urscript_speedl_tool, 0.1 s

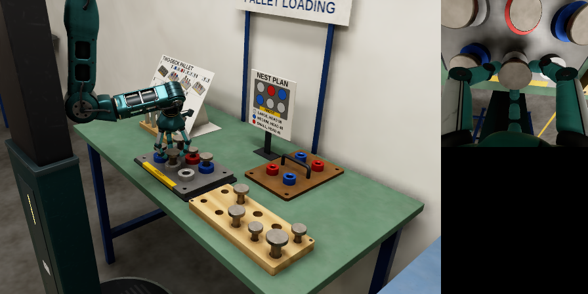R -160 603 1170, 0 100 0, 30 0 -96, 49, tips 0 -32 152, 29 17 152, -28 16 152. Base. Camera 1511, 1 45 90, 100 -1 0

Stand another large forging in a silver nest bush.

speedl(in_tool([0.000, 0.000, 0.000, 0.00, 0.00, 0.00]), a=5)
rq_move(192)
set_thumb([0.000, -0.071, 0.010])
set_index([0.091, 0.051, 0.020])
set_middle([-0.091, 0.040, 0.020])
set_base([0.000, 0.000, 0.00])
